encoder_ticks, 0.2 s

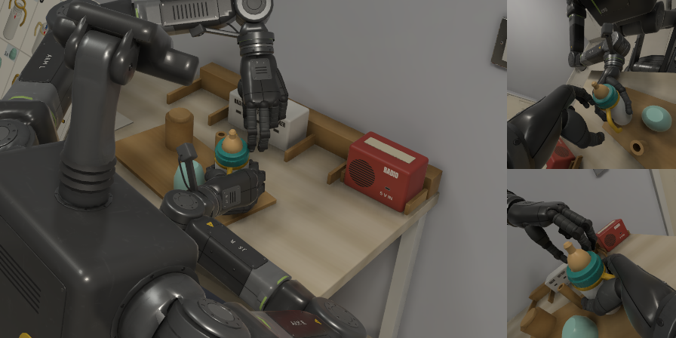R joints 65 -4 -87 103 -21 -86 154, 478 216 78, 54 79 -29, 84 -55 6, 37, tips 13 18 124, 20 69 125, 5 72 125, -12 79 122, -26 80 109. L joints 111 44 -91 76 134 -92 -83, 510 202 145, 2 -2 -100, 48 88 -1, 59, tips 15 -9 124, 23 -82 125, 6 -84 125, -10 -40 66, -21 -39 60. Torso joints 178. Base. Camera -353 -722 957, 56 59 -57, 76 -65 7
2789,2007,1061,3216,1813,1066,3802,37,13,18,124,20,69,125,5,72,125,-12,79,122,-26,80,109,3310,2546,1009,2915,3569,996,1107,59,15,-9,124,23,-82,125,6,-84,125,-10,-40,66,-21,-39,60,178,0,0,2048

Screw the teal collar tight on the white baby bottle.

2791,2009,1067,3214,1826,1075,3800,22,13,30,122,21,67,124,5,67,123,-12,76,122,-27,77,109,3311,2545,1009,2919,3571,995,1109,66,15,-9,124,26,-96,124,6,-85,125,-10,-40,66,-21,-39,60,178,0,0,2048
